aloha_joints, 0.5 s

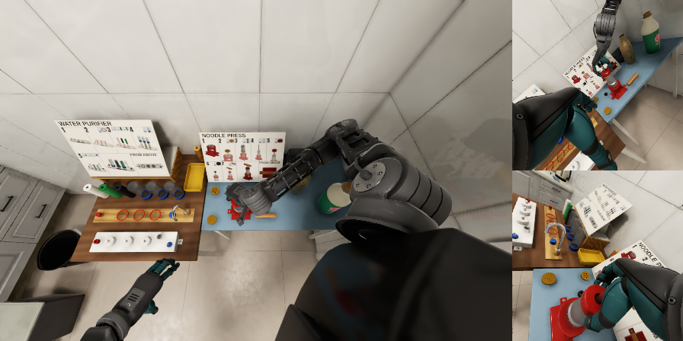R joints 18 57 -64 130 2 -78 86, 372 -201 201, 0 0 -100, 98 -21 0, 57, tips 14 9 125, 24 81 125, 6 81 125, -10 42 56. L joints 19 54 -35 126 72 -67 -28, 386 148 312, 1 0 -100, -24 97 0, 96, tips 15 12 123, 21 -106 124, 4 -106 125, -13 -107 122. Torso joints 614. Base. Head -60 63. Camera 192 -54 918, 23 -39 -89, -87 -50 0
[0.324, 0.943, -0.613, 2.200, 1.258, -1.175, -0.497, 1.00, 0.015, 0.012, 0.123, 0.021, -0.106, 0.124, 0.004, -0.106, 0.125, -0.013, -0.107, 0.122, 0.313, 0.998, -1.122, 2.269, 0.032, -1.362, 1.494, 0.60, 0.014, 0.009, 0.125, 0.024, 0.081, 0.125, 0.006, 0.081, 0.125, -0.010, 0.042, 0.056, 0.614, 0.000, 0.000, 0.000, -1.047, 1.101]

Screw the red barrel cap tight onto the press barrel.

[0.323, 0.944, -0.613, 2.201, 1.259, -1.175, -0.497, 1.00, 0.015, 0.012, 0.123, 0.021, -0.106, 0.124, 0.004, -0.106, 0.125, -0.013, -0.107, 0.122, 0.510, 1.232, -1.252, 2.203, 0.504, -0.657, 0.610, 0.70, 0.015, 0.005, 0.125, 0.024, 0.088, 0.125, 0.007, 0.088, 0.125, -0.010, 0.040, 0.065, 0.614, 0.000, 0.000, 0.000, -1.045, 1.101]
